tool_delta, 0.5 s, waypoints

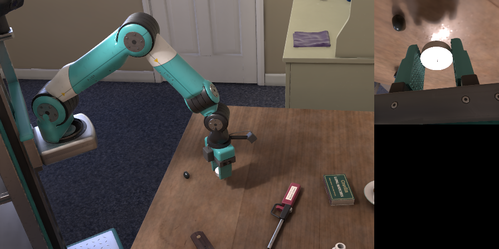R 12 845 1032, 0 100 0, 41 0 -91, 37. Camera 1659, -6 54 84, 99 11 0

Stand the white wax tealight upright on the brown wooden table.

R514381501500500500498
